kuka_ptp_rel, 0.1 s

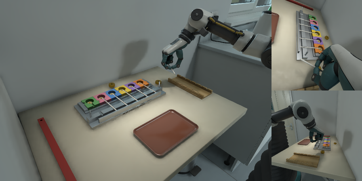R joints 25 28 83 55 -84 -35, 520 -326 93, -9 11 -99, 79 61 0, 0, tips 18 38 106, 19 52 108, 6 44 65, -10 42 57, -21 41 52. Torso joints 426. Base. Camera 317 377 425, 40 -75 -53, -87 -49 2

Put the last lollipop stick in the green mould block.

PTP_REL {A1 1.84, A2 -0.67, A3 -2.67, A4 -0.17, A5 -1.09, A6 -2.15}
